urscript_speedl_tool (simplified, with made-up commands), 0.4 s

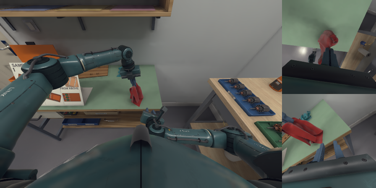R 54 487 302, -1 54 84, 93 31 -18, 29. L -44 411 455, 16 99 0, 99 -16 0, 2. Base. Head 0 48. Camera 577, 0 74 67, 100 0 0

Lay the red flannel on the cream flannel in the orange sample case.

right: speedl(in_tool([-0.038, -0.061, 0.022, 0.18, 0.20, 0.55]), a=5)
right: rq_move(188)
left: speedl(in_tool([0.000, 0.000, 0.000, 0.00, 0.00, 0.00]), a=5)
left: rq_move(255)
set_base([0.000, 0.000, 0.000])
set_head([0.00, 0.00])
